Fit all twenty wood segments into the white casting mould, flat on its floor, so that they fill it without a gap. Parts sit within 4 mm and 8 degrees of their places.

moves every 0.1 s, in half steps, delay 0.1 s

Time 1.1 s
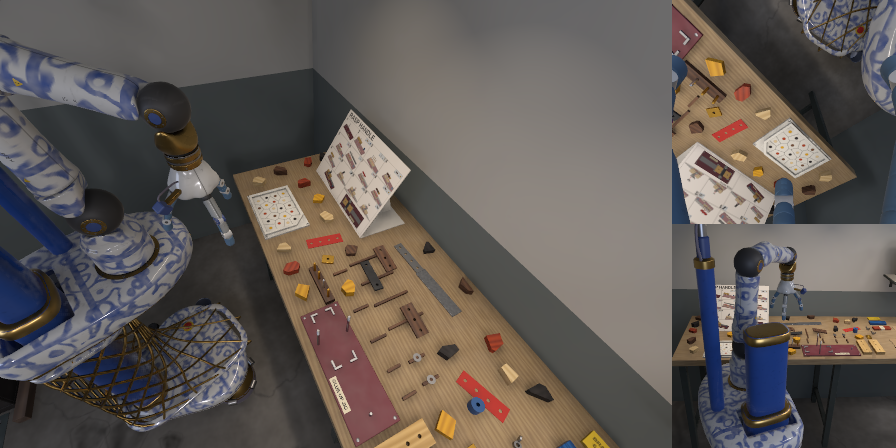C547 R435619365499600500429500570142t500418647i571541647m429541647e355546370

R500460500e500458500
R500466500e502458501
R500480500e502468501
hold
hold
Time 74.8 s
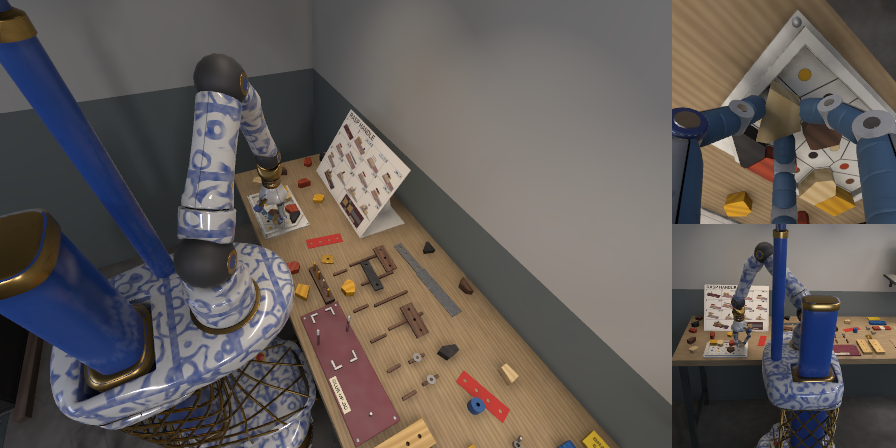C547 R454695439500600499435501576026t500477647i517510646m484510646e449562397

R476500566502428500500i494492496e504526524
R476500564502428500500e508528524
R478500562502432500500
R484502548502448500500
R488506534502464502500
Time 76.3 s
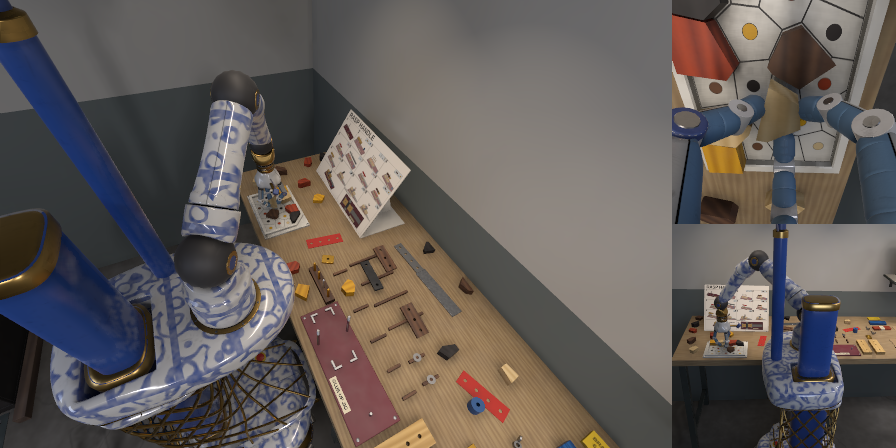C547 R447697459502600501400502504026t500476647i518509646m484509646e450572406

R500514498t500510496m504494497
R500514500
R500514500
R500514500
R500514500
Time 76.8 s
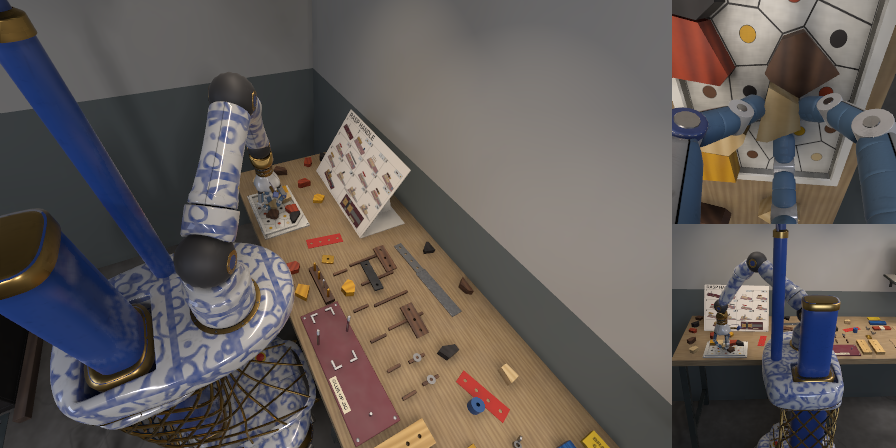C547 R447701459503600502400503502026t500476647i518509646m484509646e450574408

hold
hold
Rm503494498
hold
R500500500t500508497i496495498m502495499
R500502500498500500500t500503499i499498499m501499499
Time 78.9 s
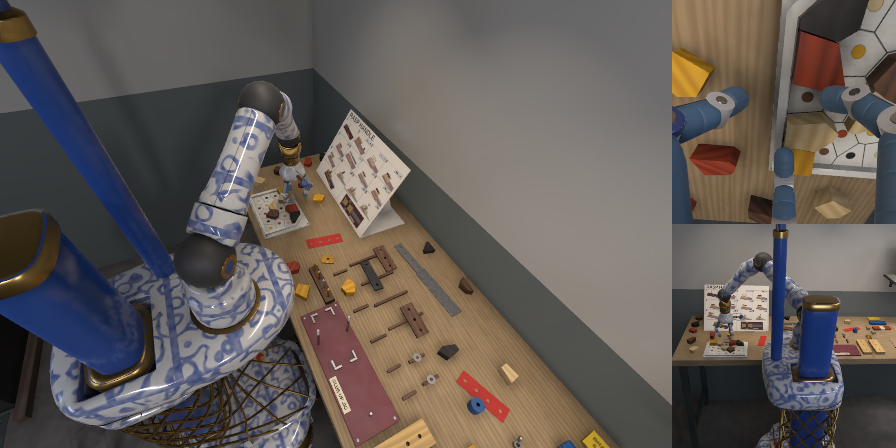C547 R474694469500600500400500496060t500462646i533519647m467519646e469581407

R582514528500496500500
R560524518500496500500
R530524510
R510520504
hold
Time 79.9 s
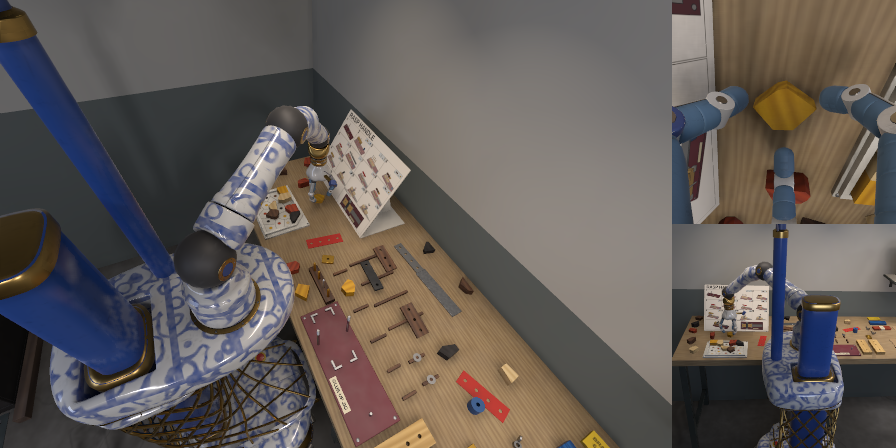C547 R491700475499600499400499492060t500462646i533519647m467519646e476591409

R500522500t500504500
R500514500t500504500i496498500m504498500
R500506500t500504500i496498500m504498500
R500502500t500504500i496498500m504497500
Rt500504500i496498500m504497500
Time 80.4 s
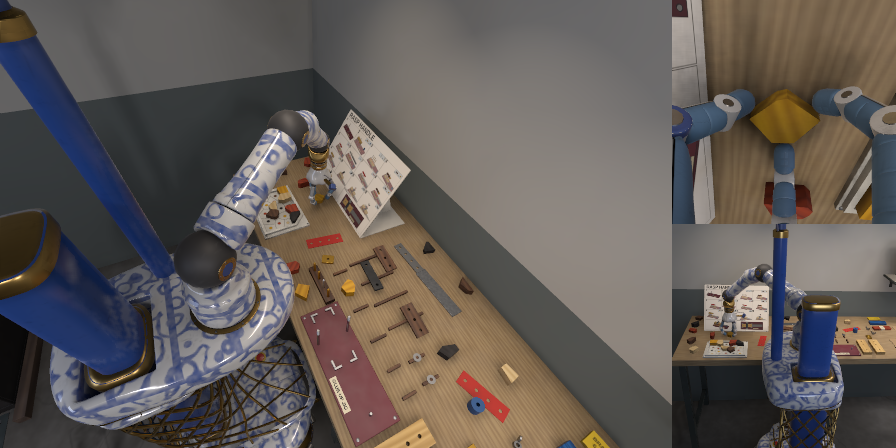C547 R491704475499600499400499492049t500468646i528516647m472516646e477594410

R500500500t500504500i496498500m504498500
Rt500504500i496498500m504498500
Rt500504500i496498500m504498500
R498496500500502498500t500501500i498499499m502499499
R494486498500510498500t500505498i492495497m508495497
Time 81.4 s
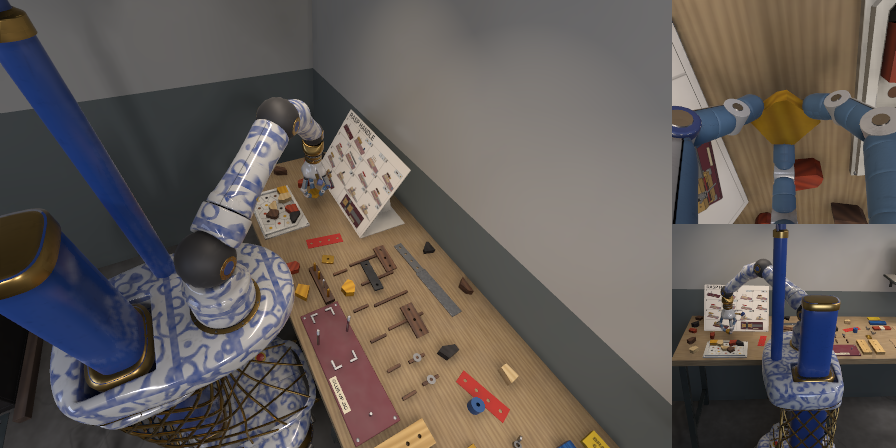C547 R484696473500600500407500536035t500474645i522512646m478513646e469585409

R460496492500584502500
R460498492500584500500
R460500490498582500500
R460500492500582500500e448488506
R460498492500584500500
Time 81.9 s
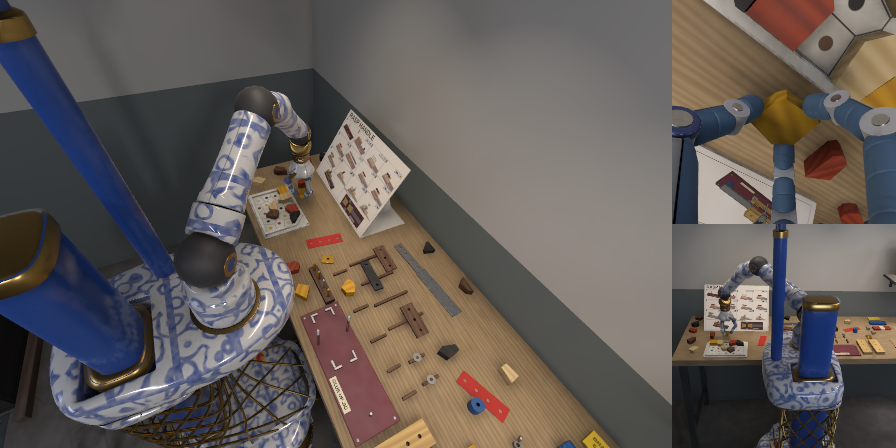C547 R474695471500600499460500591035t500474645i522512646m477513646e457581411

R458498490500584500500
R460500490500584502500
R460500492500584500500
R460500492500582500500
R458500490500582500500i483493493
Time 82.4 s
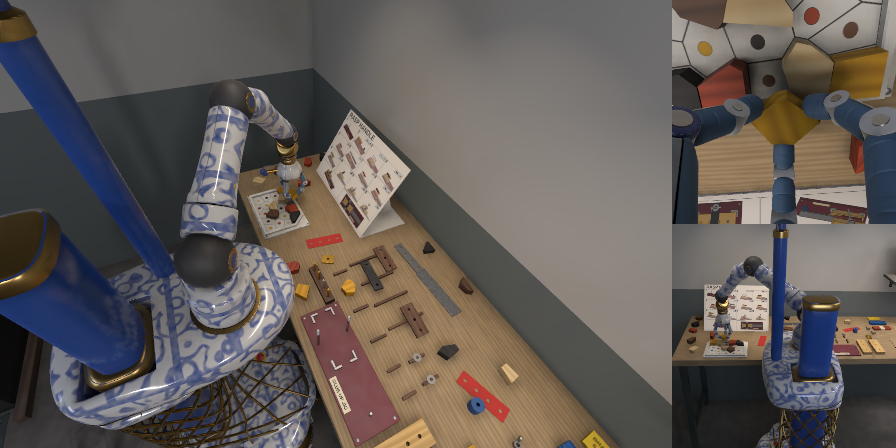C547 R464695469500600499529501596035t500474645i522512646m477513646e447579411

R460498490500584500500
R460500490500584500500
R460500492500584500500e446502496
R460500492500584500500e444504494
R460500492500582500500e446504492
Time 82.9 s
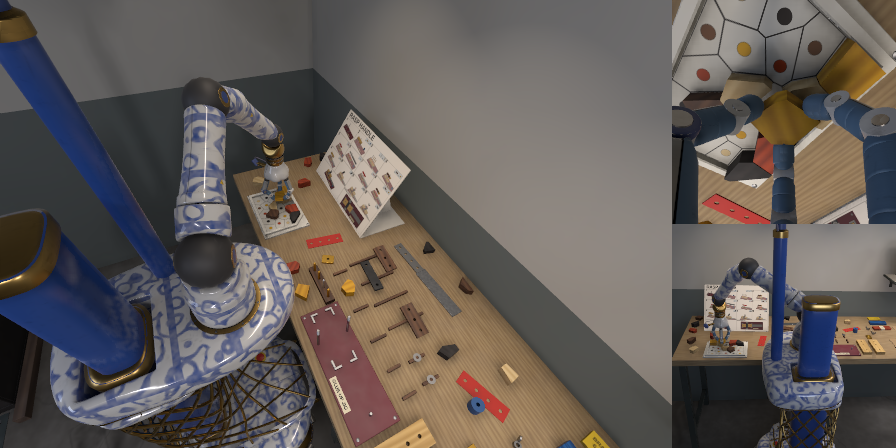C547 R452695466500600499592500540035t500474645i522512646m477513646e431578410

R460500490500582500500
R460500490500582500500
R462500492500576500500
R472502494500560500500
R482506496500542498500
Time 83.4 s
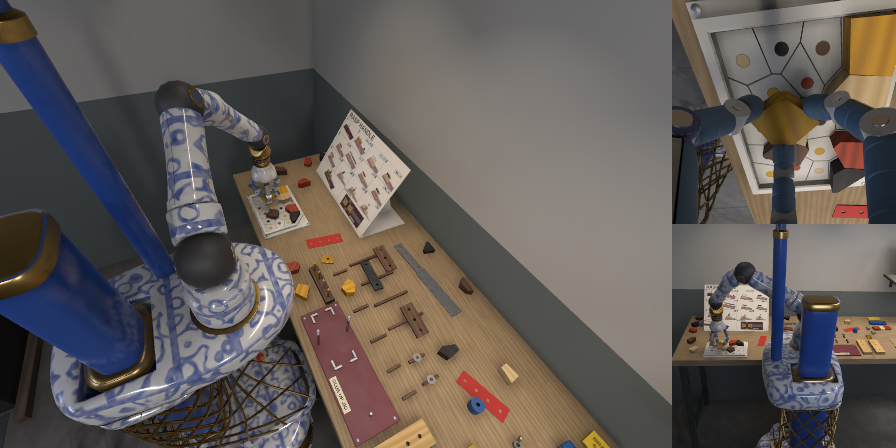C547 R442696464500600499597500476035t500474645i522512646m477513646e420579408

R490508496500522498500
R496508498500508500500
hold
hold
Ri483494493
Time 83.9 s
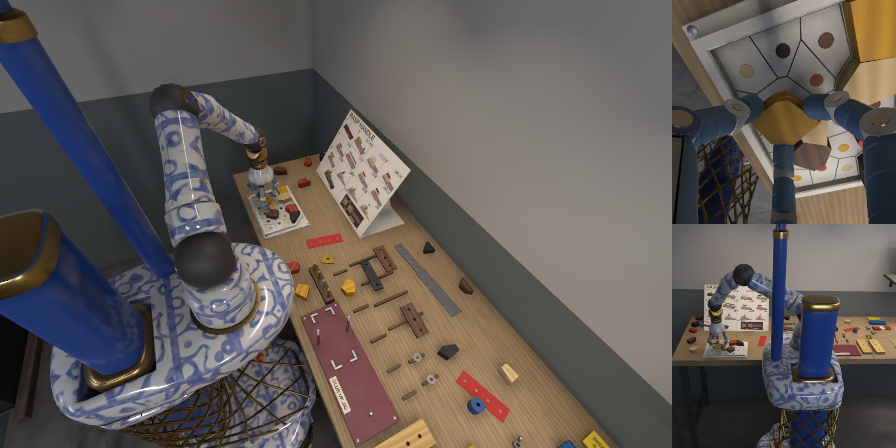C547 R441697464501600499592499461035t500474645i522512646m477513646e417581408

hold
hold
R500502500502500500500
R502504502502500502500
R502508502
R500512500
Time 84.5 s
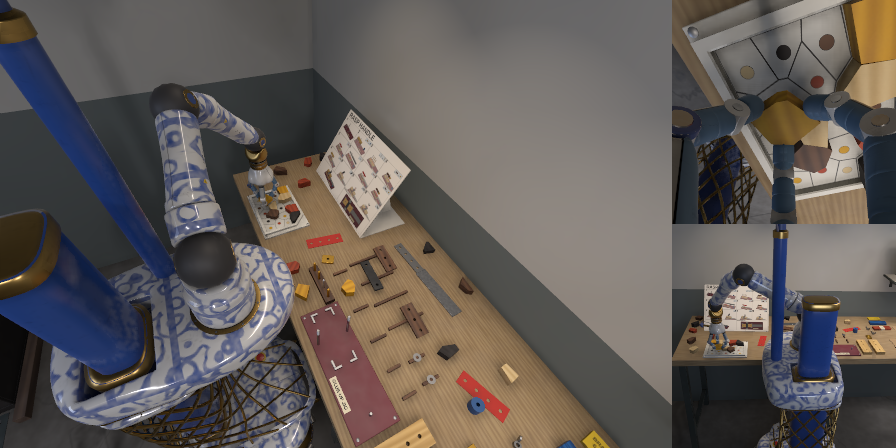C547 R441698464500600500592500461035t500474645i521513646m477513646e418581408

R500512500
R500512500
R500514500
R500514498
hold
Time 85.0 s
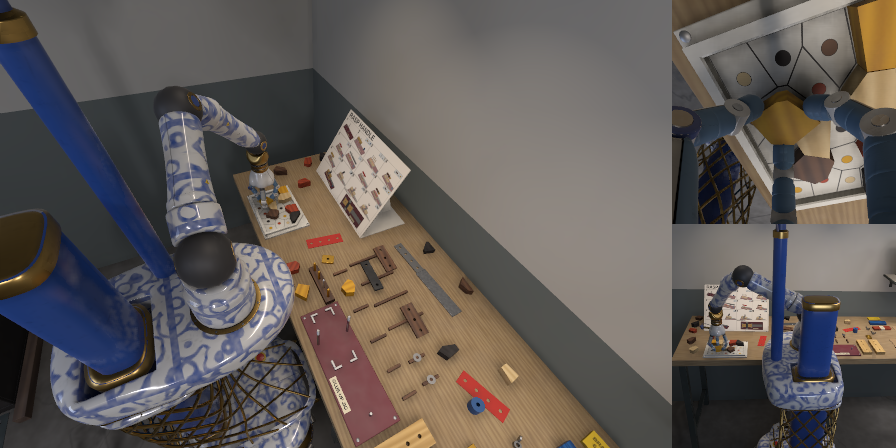C547 R441702464500600500592500462035t500474645i521513646m477513646e418583410

hold
R500500500
hold
Rt500509497i487495495m514493494
R500502500t500503499i495498498m505497498
R500504500t500499500i501500500m499500500
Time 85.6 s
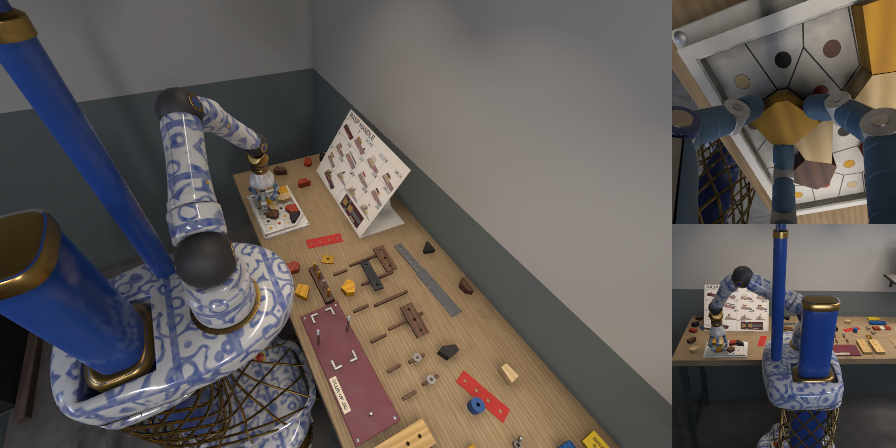C547 R441703464500600500592500462036t500474646i522513646m477513646e418583410

Rt500499500i501501500m499500500
Rt500498500i501501500m499501500
R500498500t500498500i502501500m499501500
R500494500t500498500i502501500m499501500
R500486500t500499500
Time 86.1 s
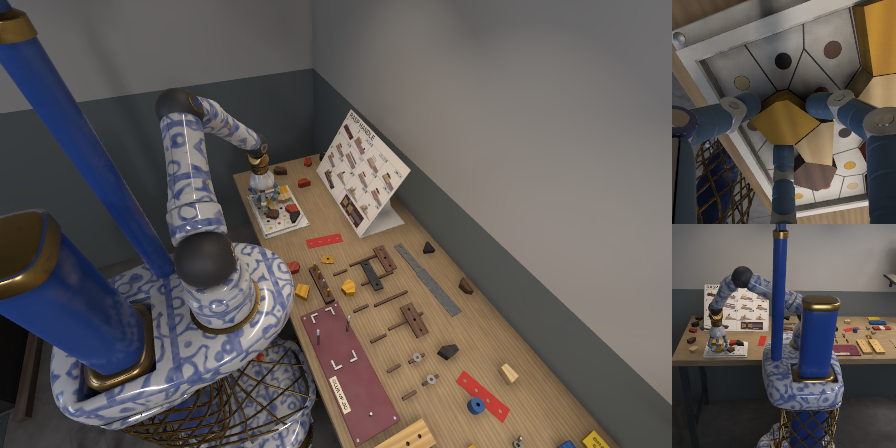C547 R441703464500600500592500462042t500471646i524514646m474514646e418583410

R502480498i502502500m499501500
R510480488498494500500t500499500i502501500m499501500
R522484476498486500500t500498501i502501500m499501500
R542488454500476500500
R562490434500466500500
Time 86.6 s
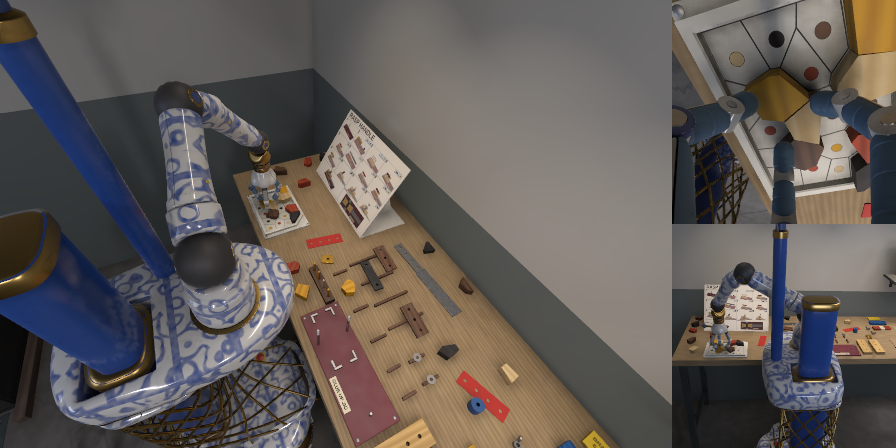C547 R444698460500600499595500468046t500469646i527515646m473515646e420580408

R578492422500458500500e556456484
R586498420500454500500
R588500420498452498500
R594500422498450498500
R598498428498450500500
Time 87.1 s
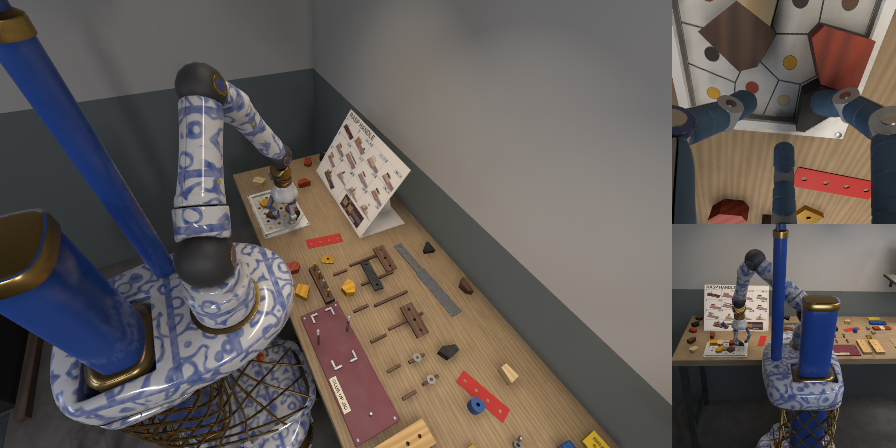C547 R466697440500600500600500509047t500469647i527516646m473516646e436568403

R600498432498452500500
R602500436498452500500
R604500440500452500500
R608500446500452500500
R612500452500452498500
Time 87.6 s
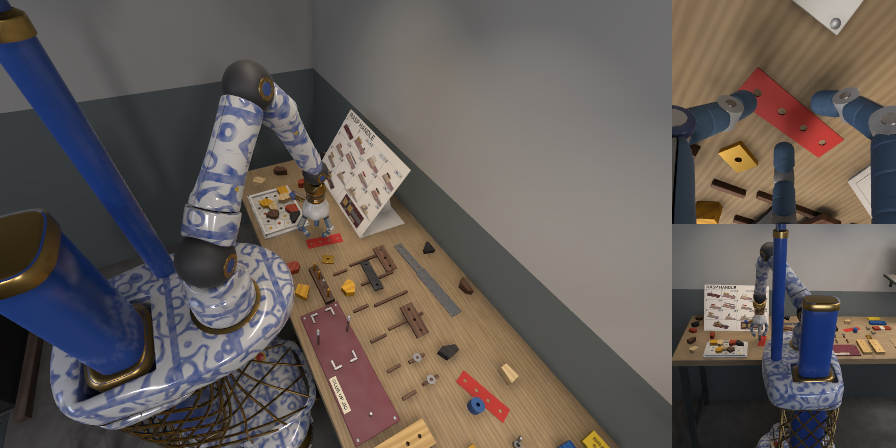C547 R496697421499600500583501556047t500469647i527516646m473516646e466563395

R614500458500452498500
R614500462498452500500
R614498468498452500500
R616498474500452498500
R618500480500452498500
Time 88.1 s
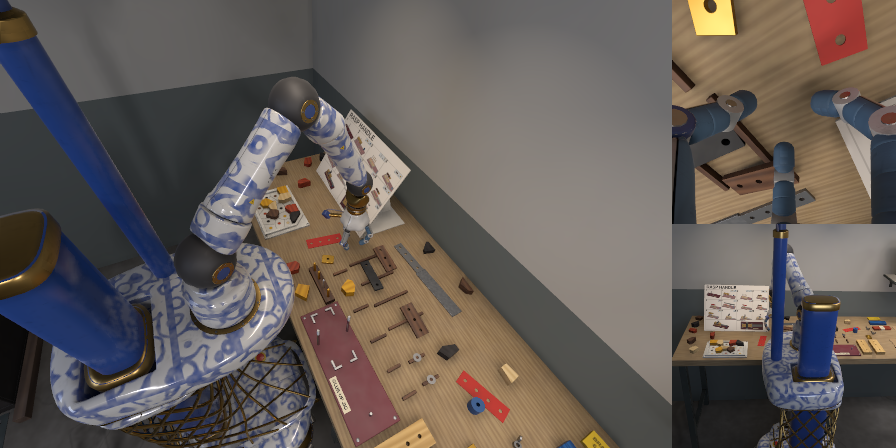C547 R524697413499600500554501584047t500469647i527516646m473516646e484567387

R620500484500452498500
R618500490500452494500e556542480
R616500494500452490500e548544484
R616500500502452488500e548548482
R618500506504452486500
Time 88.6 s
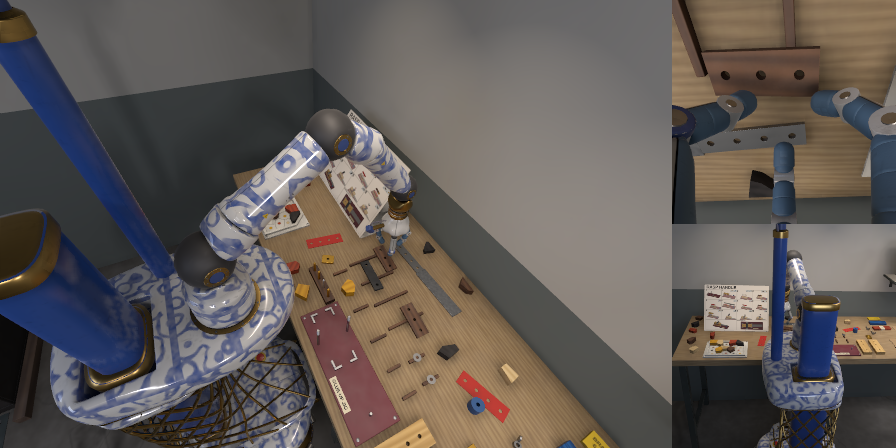C547 R556697410503600500511500599047t500469647i527516646m473516646e501578381

R614500510504454486500
R606500512504456488500
R584502512506466488500
R556506510506476488500
R528508508504486490500
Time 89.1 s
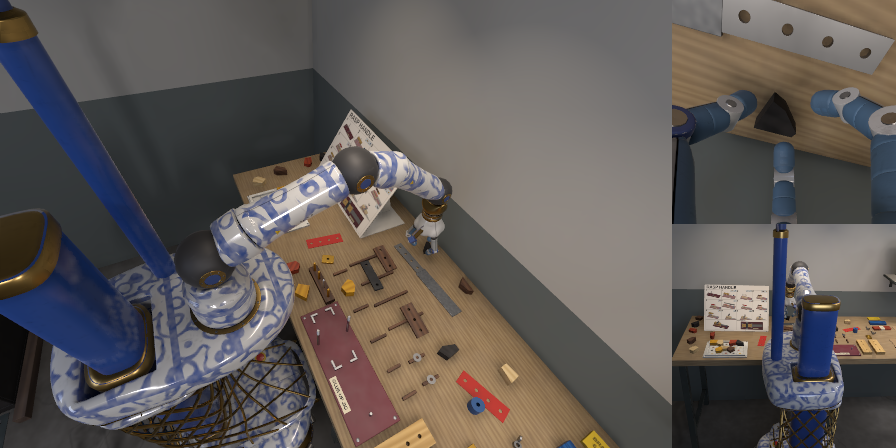C547 R583698412511599507474496596047t500469647i527516646m473516646e513594375

R510510506
hold
hold
hold
hold
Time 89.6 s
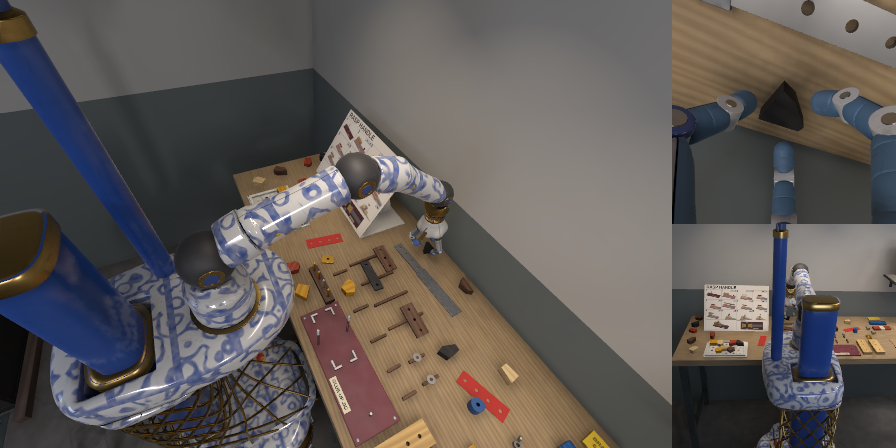C547 R586699413514599508470496595047t500469647i527516646m473516646e514597374

R506506504500488500500t500503500i498499500m502499500
R510514508500478502500t500505500i496498500m504498500
R510524508500480502500t500505500
R506526506502488500500t500505500i496498500m504498500
R502522504502494500500t500505500i496498500m504497500
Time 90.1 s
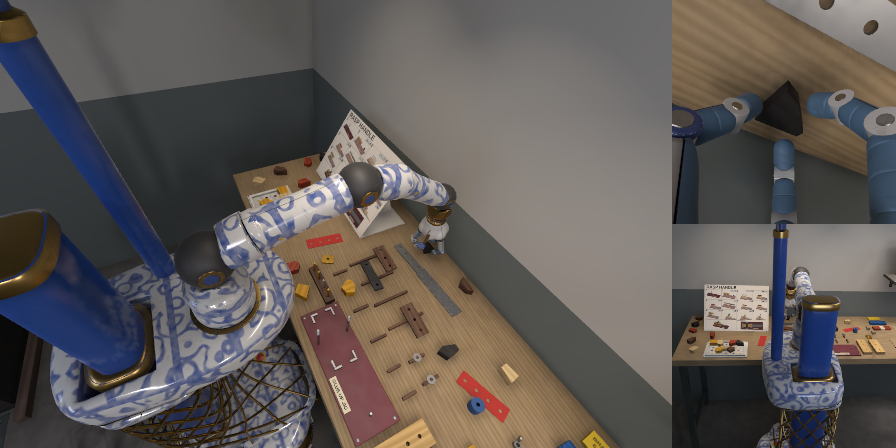C547 R588704415512599511458496590037t500474647i523514646m477514646e517604373

R500514500500498500500t500505500i496498500m504497500
R500506498t500505500i496498500m504497500
Rt500505500i496498500m504498500
Rt500501500i499499500m502500500
R500500500t500504498i495497498m506497497
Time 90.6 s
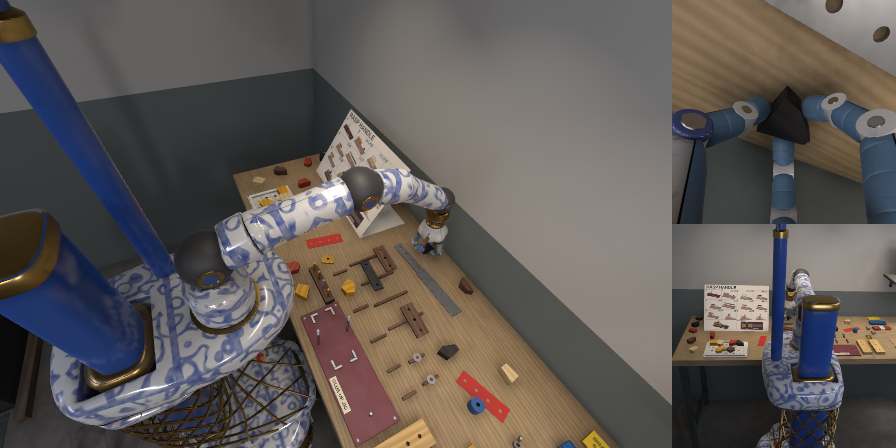C547 R588705414512599511457495590028t500480647i520512647m480511647e517605373

R498498500t500505497i493495496m508496496
R486486498500502500500t500510495i487492493m513493493
R466470496500506500500t500513494i483490491m516491492
R434454496500514500500m516491492
R406448496500520500500i483491491
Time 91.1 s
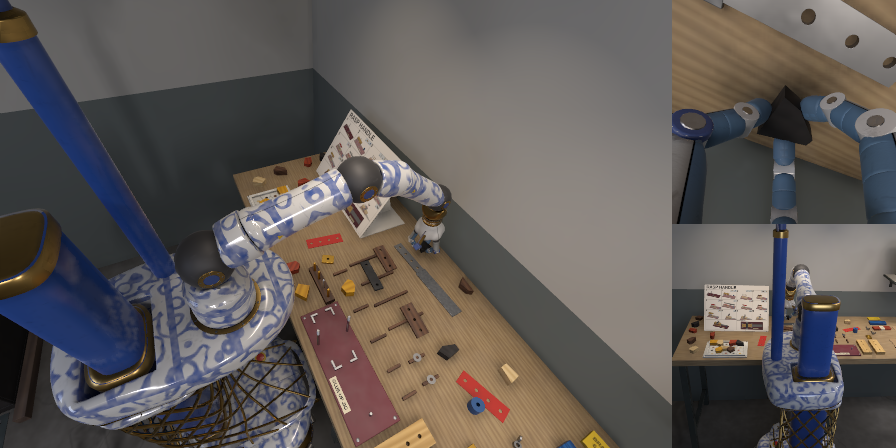C547 R583701414513599510460496591025t500481646i519511646m483510645e515599373

R388460496500524500500
R378480498500524502500i482491491
R372492502498526504500
R372498506498526504500
R374500512498526502500
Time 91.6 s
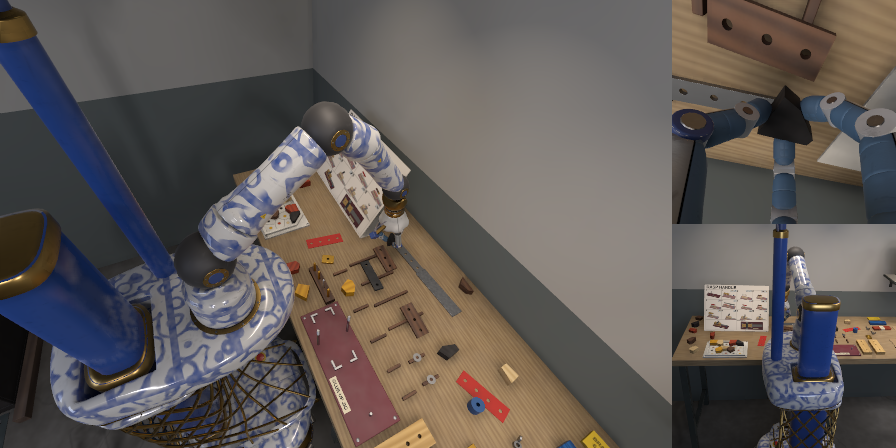C547 R551694413515599507481496598025t500481646i519511646m483510645e499573377

R374500518500526502500
R376500524500526504500
R378500528500526504500e412480546
R378500536500526502500e406486548
R380498540498526502500
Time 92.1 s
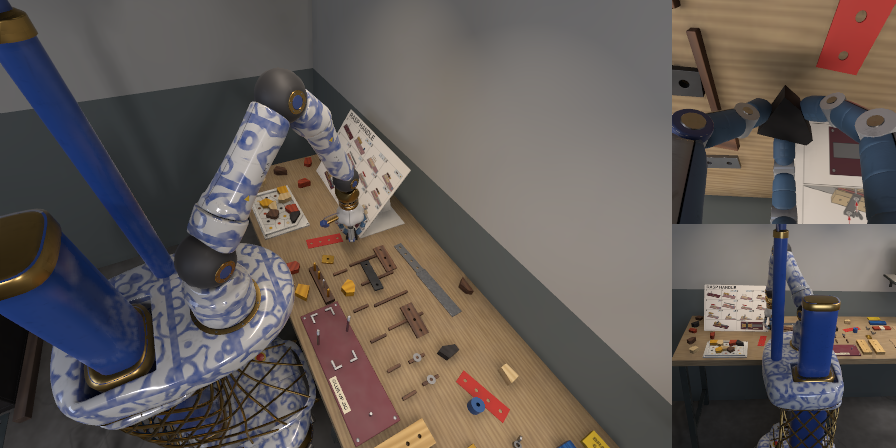C547 R518694419515599504506495600025t500481646i519511646m483510645e477563388

R384498544498526502500
R386500550500526502500
R386500556500526502500
R388500560500526502500
R394500566502526502500
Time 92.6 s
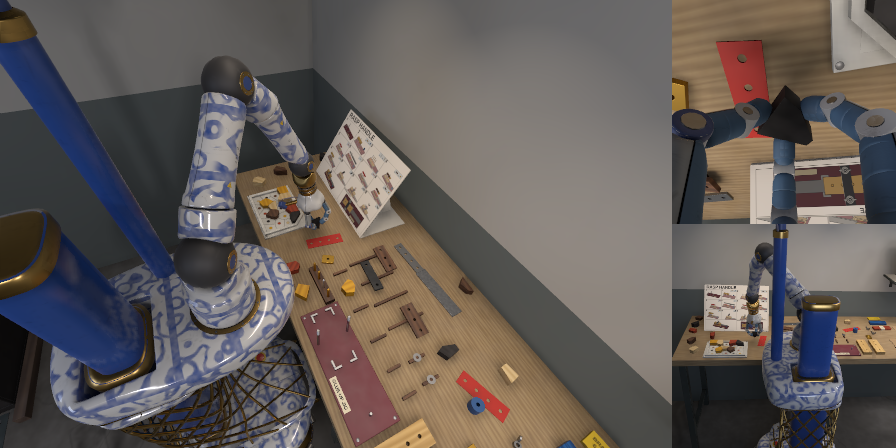C547 R484694433515599499532496595025t500481646i519511646m483510645e447564400

R396500570502526502500i482492491m514491493
R400500574502524502500
R402500578502524502500
R406500582502526502500
R410500584502526502500e440550522
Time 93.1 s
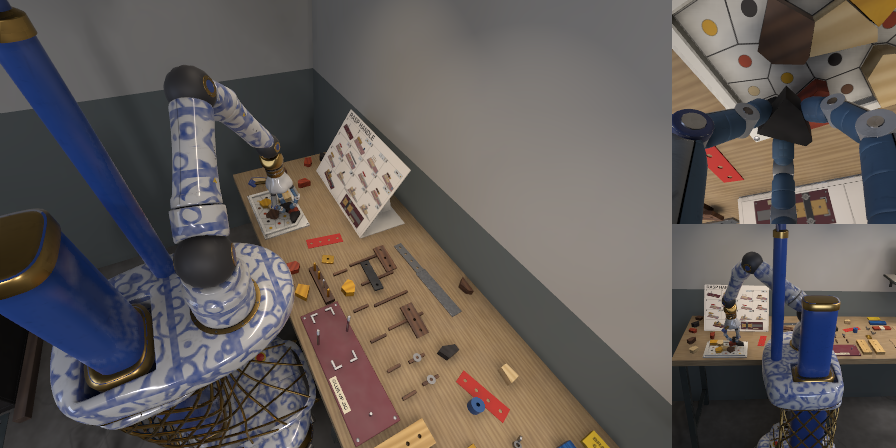C547 R459694451514599497552496585025t500481646i519511646m482510646e430570404

R416500586502524502500e448556524
R422500582502522502500
R440504566502518502500
R460508548502514502500
R480510526i483490491m515493493
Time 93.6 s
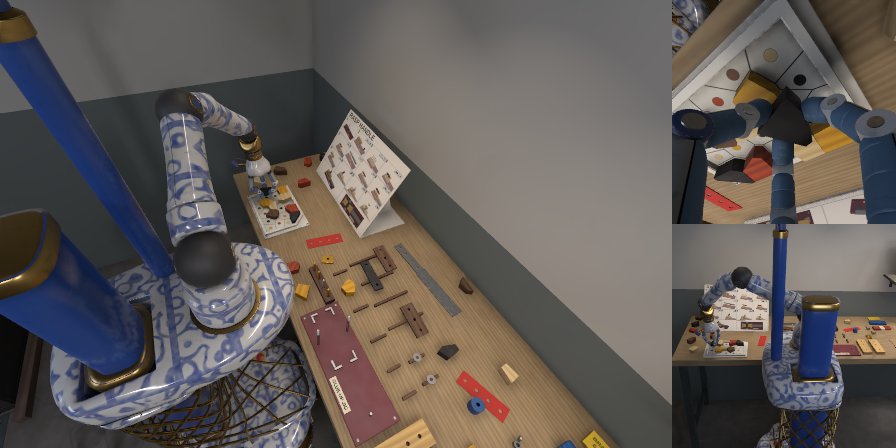C547 R439695473512599494569496572024t500482646i519511646m482509646e417586411

R494510510
hold
R502500500502500500500
hold
hold
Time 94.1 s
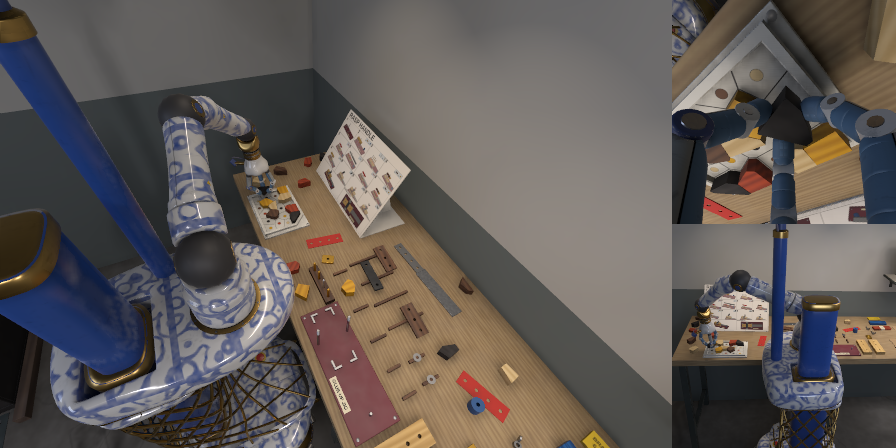C547 R438697474512599495570495571024t500482646i519511646m482510646e417588412

R502504500500508504500
R504508502498514506500
R504512502498510504500
R500514500
R500518498
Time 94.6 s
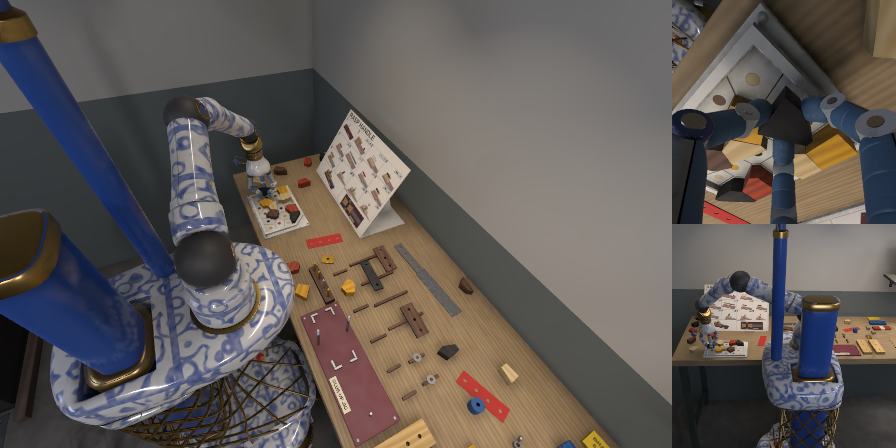C547 R438699474509599494575498566024t500482646i519511646m482510646e419589413

R500516500
R500510500
Rm516494493
hold
hold
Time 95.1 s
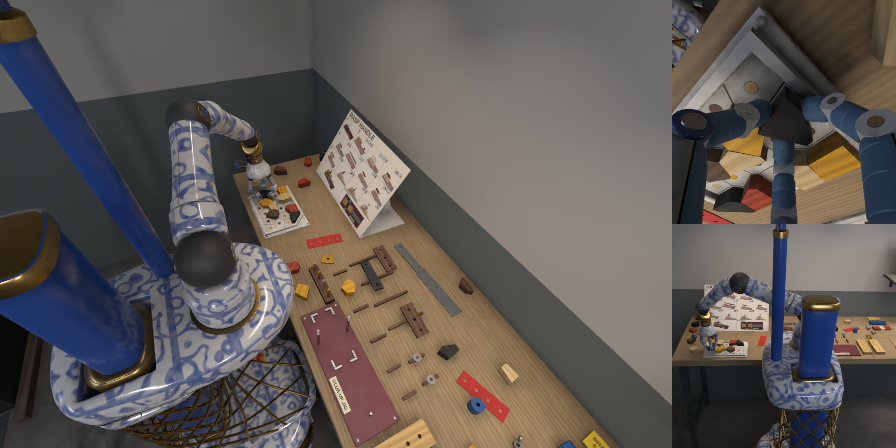C547 R438702474508599494575498566024t500482646i519511646m483510646e419591414

R502502500500502500500t500506498i490495496m508496497
R502504500t500499500i499500500m500499500
Ri501501500m499500500
Rt500499500m499501500
R500500500t500499499i502502500m499501499
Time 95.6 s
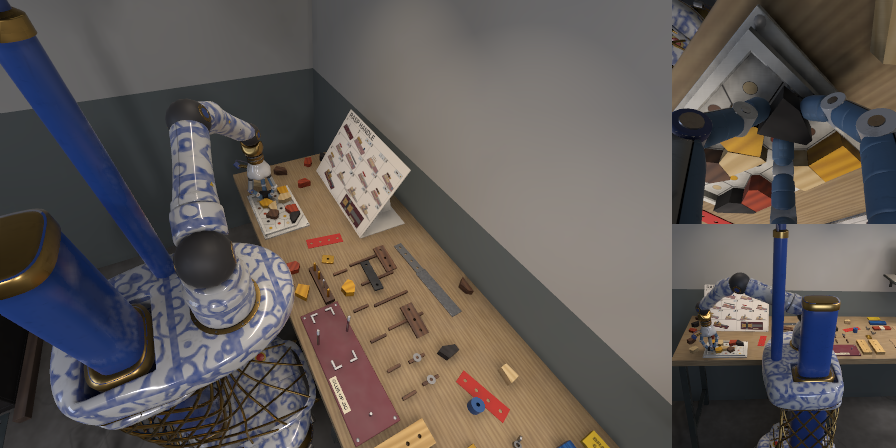C547 R438702474508599494575498566028t500480646i520511646m480511646e419592414

R500496500t500498499i503502500m499501499
R500488500t500489500i509506501m492505500
R500482500500502500500t500485501i513507501m488508501
R498482506500510502500t500486501i510506501m489507501
R494484516502518504500
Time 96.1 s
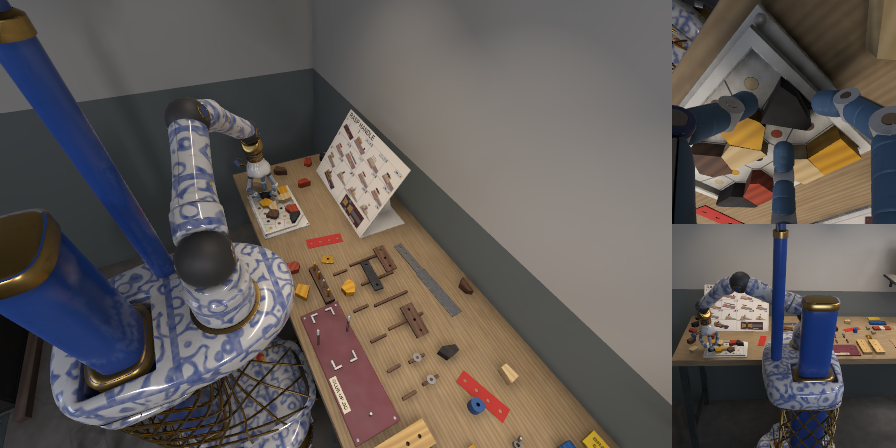C547 R438699475508599493577498563054t500465647i531518647m470517646e419590413

R486488532504534506500i502501500
R480492544506552506500
R476498552506562504500
R474498558506568504500
R474500558508568504500
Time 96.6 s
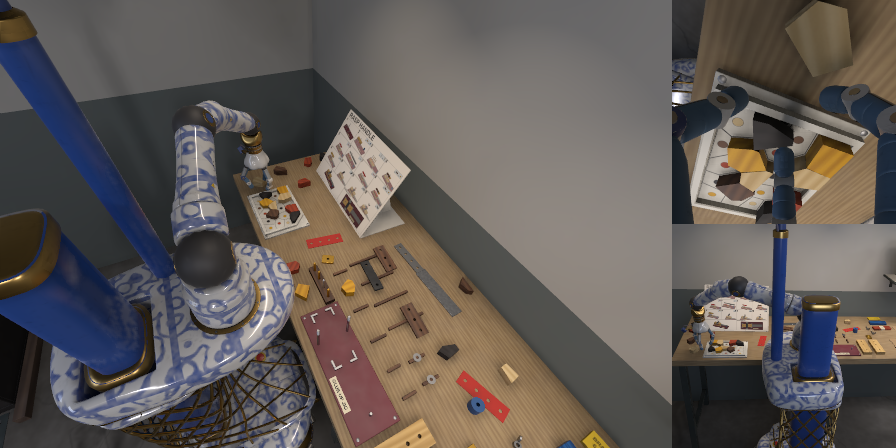C547 R432697487501600496598500520060t500462647i533519647m468519647e421599417

R476500554508564502500
R480502542506550502500
R486506530504536502500
R492508516502520500500
R498506506
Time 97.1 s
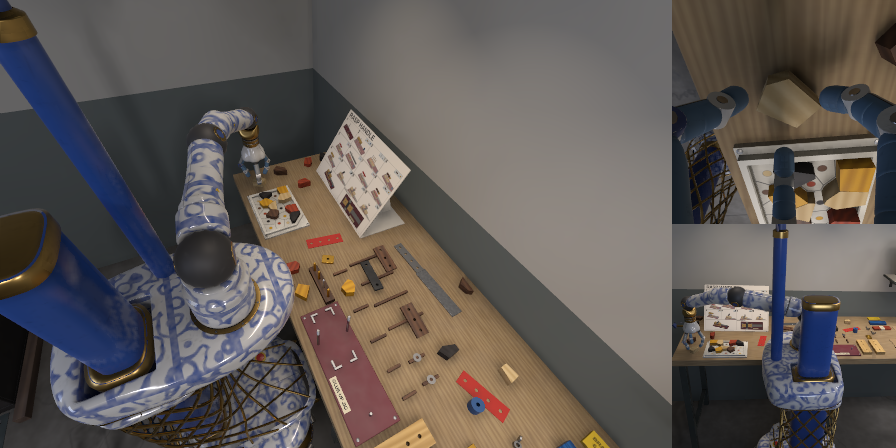C547 R428698497500600499598500479060t500462647i533519647m468519647e423611420

hold
hold
R500512500500500502500t500503500i497498500m502498500
R500522502t500505500i495497500m504497500
R502522502t500505500
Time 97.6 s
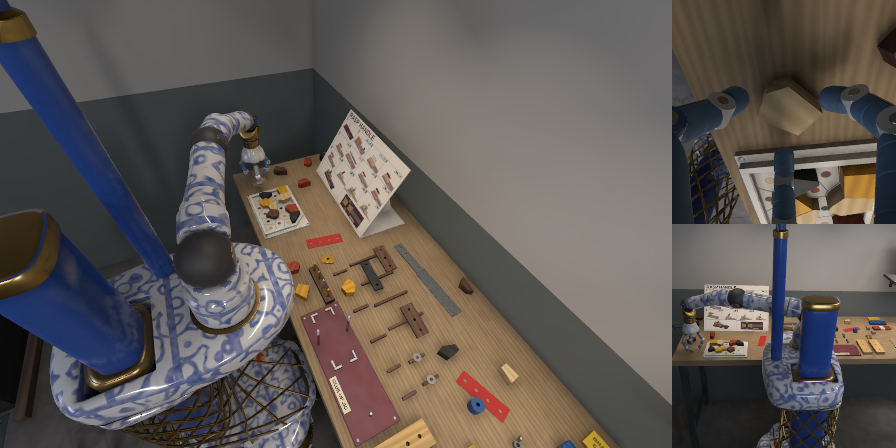C547 R428700497499600499598501479057t500463647i532518647m468518647e424612420

R500516500t500505500i495497500m504498500
Rt500505500i495497500m504498500
R500502500t500505500i495497500m504498500
Rt500505500i495497500m504498500
Rt500505500i495497500m504498500
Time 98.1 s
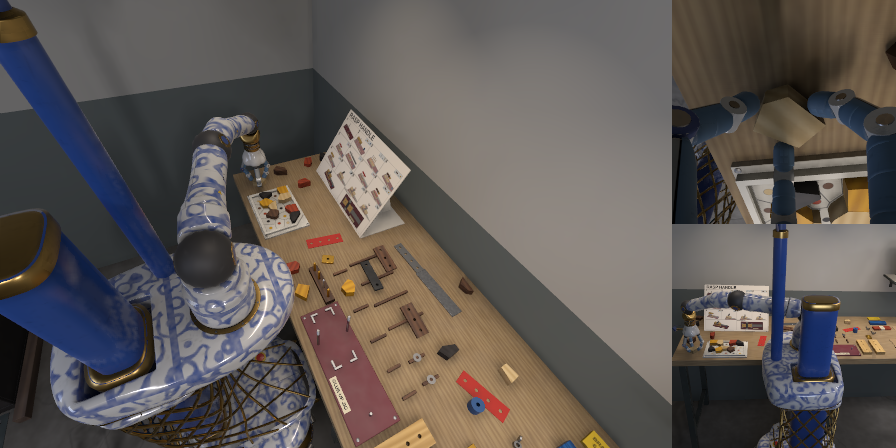C547 R428703498499600499598501479041t500472647i524514647m474515647e424615421

Rt500505500i495497500m504498500
Rt500502499i496498498m503498499
R500498500500498500500t500505498i492496496m507496497
R502486496500490500500t500507497i490494495m510495496
R502472490500478500500m510495496
R502462480500456500500e480448488
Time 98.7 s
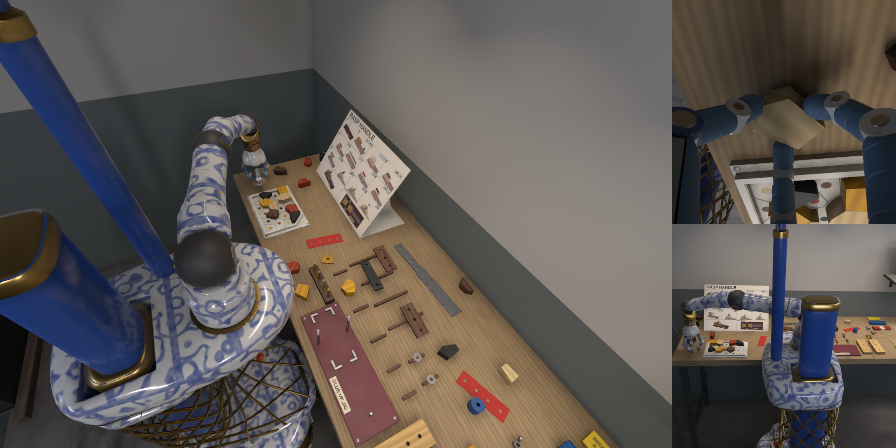C547 R428701497499600499599501484036t500475646i522512646m476513646e424611420

R504458472500436500500
R506470468500424498500i490495496
R506486466500418498500
R506496464500414500500
R506500464498414500500
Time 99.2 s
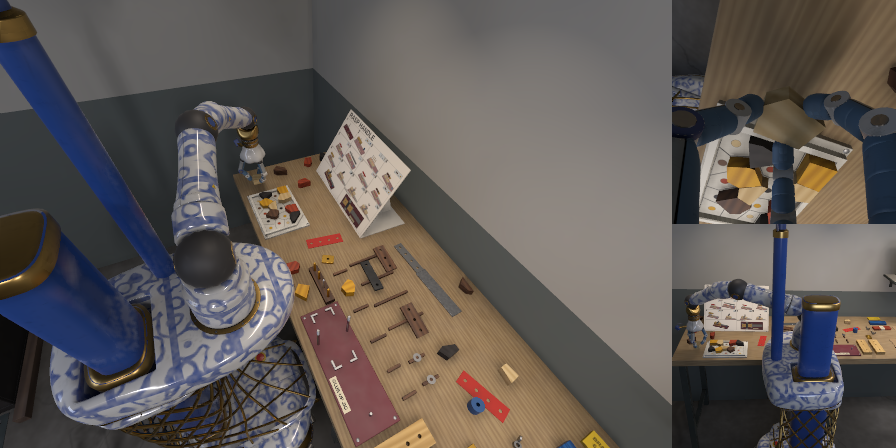C547 R429695490500600500592500539036t500475646i522512646m476513646e420598417

R506500464498414498500
R506500464500414498500
R506498464500414500500e510464486
R506498464498414500500
R506500466498414500500m510497496
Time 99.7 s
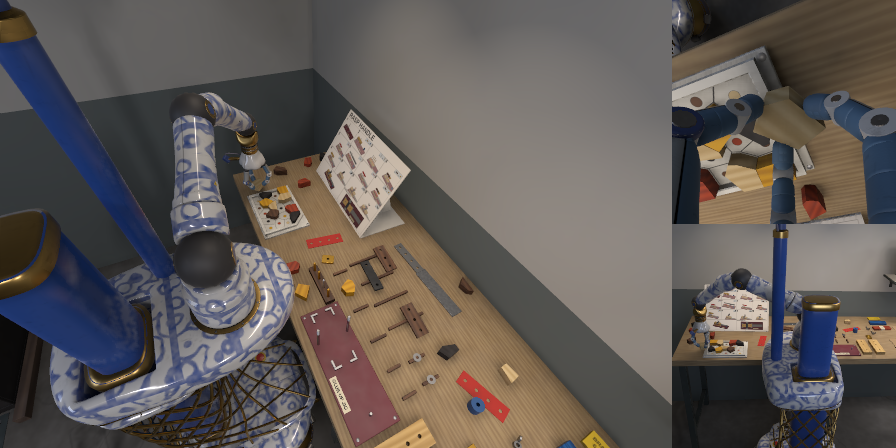C547 R430694481500600500535500594036t500475646i522512646m476513646e423587413

R506498466500414500500
R506498466500416500500
R504500468498422500500
R504502474498438500500
R504502482498456500500
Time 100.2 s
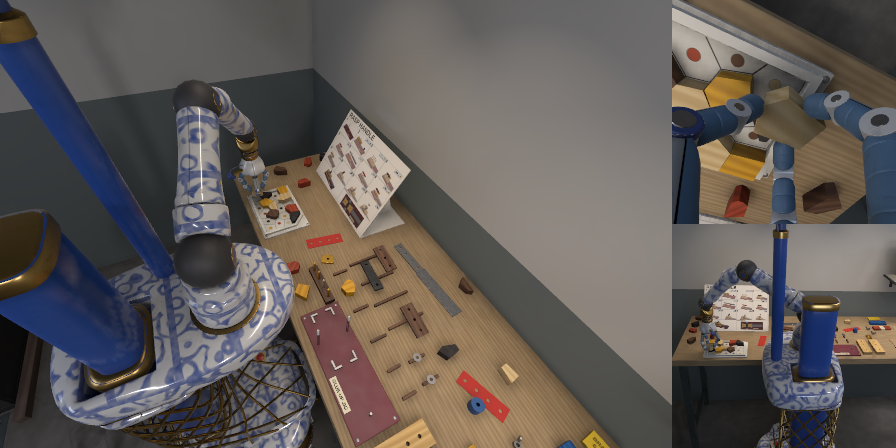C547 R432695471499600499458500591036t500475646i522512646m477513646e430579410

R502504490498476500500
hold
R500502500
hold
hold
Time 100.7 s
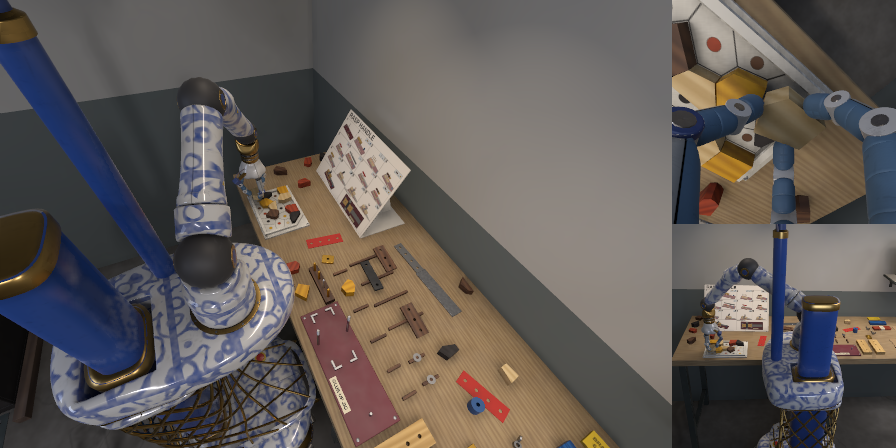C547 R432695469499600498440501580036t500475646i522512646m477513646e432578410

hold
R498504498502500488500
R496508498502502480500
R494510498502502484500
R498514500
R500516500
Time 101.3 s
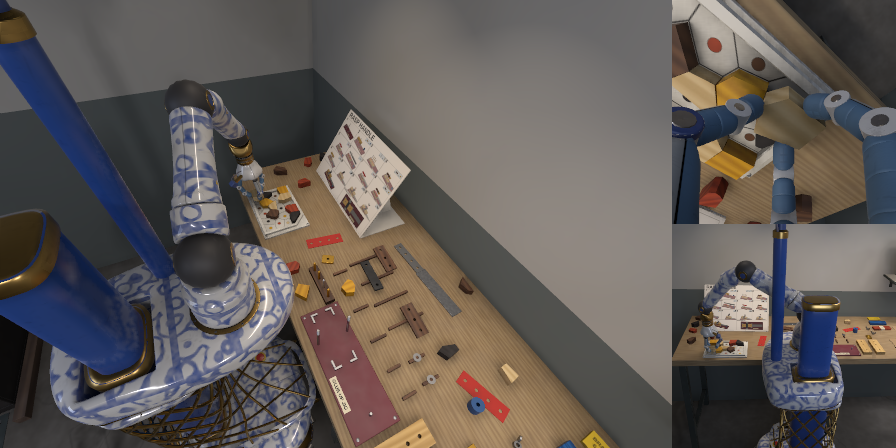C547 R432698469509600500441506581036t500475646i522512646m477513646e425580410

R500514500
R500508500
hold
hold
hold
R500502500t500503499i494498498m505499499
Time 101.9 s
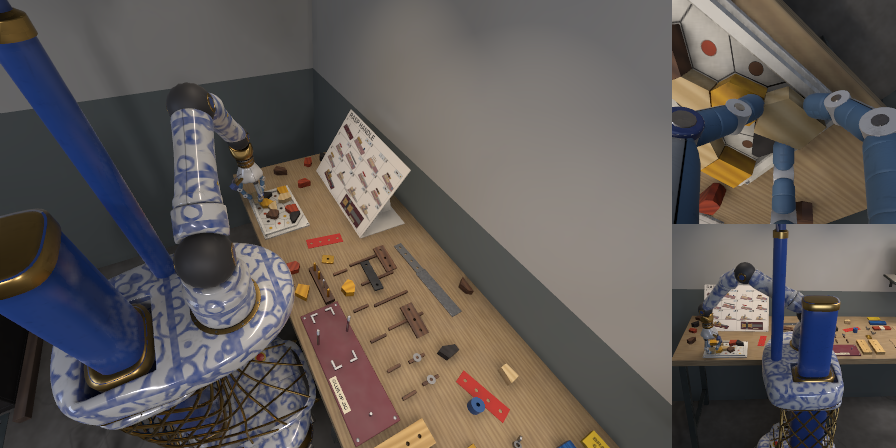C547 R432700469510600500441506581036t500475646i522512646m477513646e425581410

R500502500498500502500t500499500i499500500m501500500
Ri501500500m499500500
Rt500498500i501501500m499501500
R500498498t500498500i501501500m498501500
R500494498t500497500i502501500m497502500
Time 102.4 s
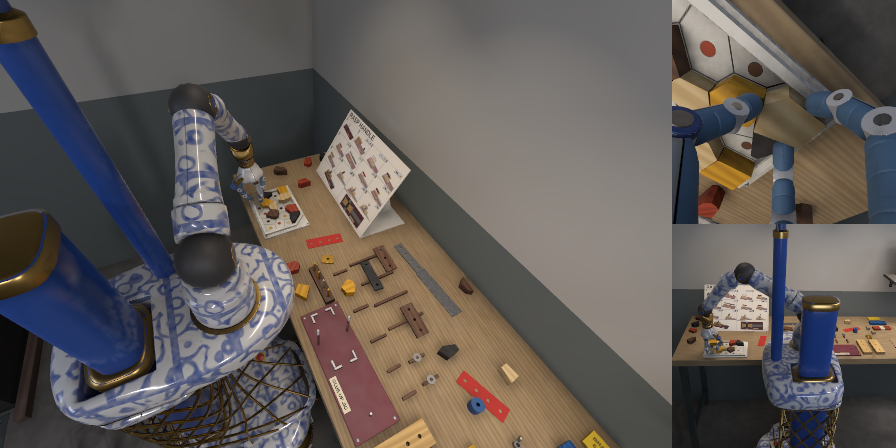C547 R432700469509600499441506581039t500473647i524513647m475514646e426581411

R500486500t500497500i502501500m497502500
R500478500t500497500i503502500
R502480500500500504500m500501500
R502486500500500510500
R504492500500500512500e522490500
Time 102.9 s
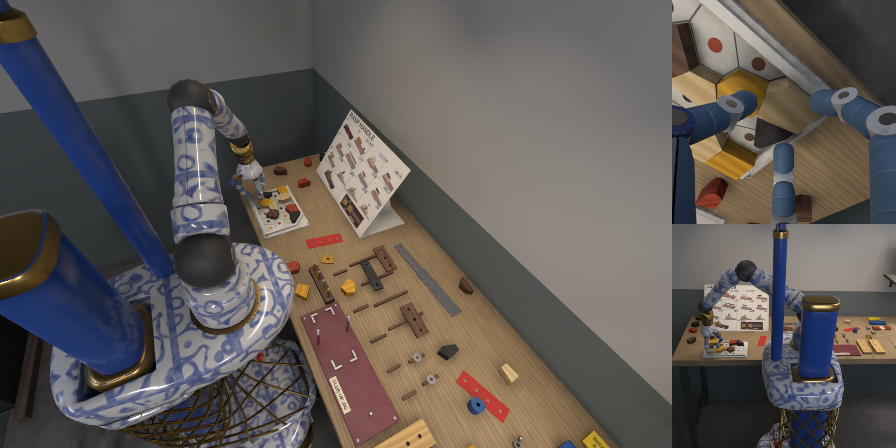C547 R432696469507600499441505581047t500469647i527515647m473516646e426579409

R504494498502500512500e520492500
hold
R500498500500500504500m500500501
hold
R500500500
